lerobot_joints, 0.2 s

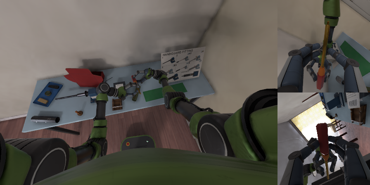R joints 5 31 36 116 -102 96, 583 -38 281, -23 96 -15, -34 -22 -91, 19, tips 0 -18 144, 12 18 146, -12 18 146. L joints -6 -1 104 56 -99 -52, 470 -44 324, 18 -98 3, -38 -9 -92, 20, tips 0 20 145, 12 -18 146, -12 -18 146. Torso joints 835. Base. Camera 99 -8 961, 46 -6 -88, -12 -99 0
{"right_j1.pos": 5.1, "right_j2.pos": 31.3, "right_j3.pos": 36.2, "right_j4.pos": 115.8, "right_j5.pos": -102.3, "right_j6.pos": 96.2, "right_grip.pos": 15, "right_thumb_x.pos": 0.0, "right_thumb_y.pos": -18.4, "right_thumb_z.pos": 144.5, "right_index_x.pos": 11.5, "right_index_y.pos": 17.8, "right_index_z.pos": 145.8, "right_middle_x.pos": -11.5, "right_middle_y.pos": 17.9, "right_middle_z.pos": 145.9, "left_j1.pos": -5.9, "left_j2.pos": -0.7, "left_j3.pos": 104.3, "left_j4.pos": 56.0, "left_j5.pos": -98.8, "left_j6.pos": -51.6, "left_grip.pos": 16, "left_thumb_x.pos": 0.0, "left_thumb_y.pos": 19.6, "left_thumb_z.pos": 145.1, "left_index_x.pos": 11.5, "left_index_y.pos": -17.8, "left_index_z.pos": 145.8, "left_middle_x.pos": -11.5, "left_middle_y.pos": -17.9, "left_middle_z.pos": 146.1, "t1.pos": 834.6, "forward.pos": 0.0, "left.pos": 0.0, "turn_left.pos": 0.0}

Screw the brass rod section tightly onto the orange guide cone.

{"right_j1.pos": 5.1, "right_j2.pos": 31.3, "right_j3.pos": 36.3, "right_j4.pos": 115.8, "right_j5.pos": -102.2, "right_j6.pos": 96.3, "right_grip.pos": 3, "right_thumb_x.pos": 0.0, "right_thumb_y.pos": 7.5, "right_thumb_z.pos": 132.5, "right_index_x.pos": 11.5, "right_index_y.pos": -7.2, "right_index_z.pos": 133.8, "right_middle_x.pos": -11.5, "right_middle_y.pos": -7.2, "right_middle_z.pos": 133.8, "left_j1.pos": -5.8, "left_j2.pos": -0.6, "left_j3.pos": 104.3, "left_j4.pos": 56.0, "left_j5.pos": -98.9, "left_j6.pos": -51.6, "left_grip.pos": 20, "left_thumb_x.pos": 0.0, "left_thumb_y.pos": 21.5, "left_thumb_z.pos": 145.1, "left_index_x.pos": 11.5, "left_index_y.pos": -20.8, "left_index_z.pos": 146.8, "left_middle_x.pos": -11.5, "left_middle_y.pos": -19.9, "left_middle_z.pos": 147.1, "t1.pos": 834.6, "forward.pos": -0.1, "left.pos": -0.1, "turn_left.pos": 0.0}
